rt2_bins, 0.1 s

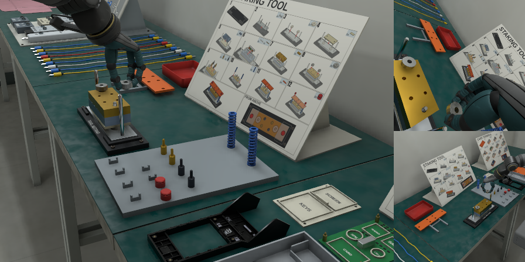R 452 -18 130, 1 0 -100, 92 39 1, 18, tips 13 23 104, 18 54 105, 4 54 106. Base. Camera 176 -869 434, 42 81 -42, 89 -46 1

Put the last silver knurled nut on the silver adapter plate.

0 126 130 120 128 128 128 244 128 128 128 128 128 128 128 128 128 128 128 128
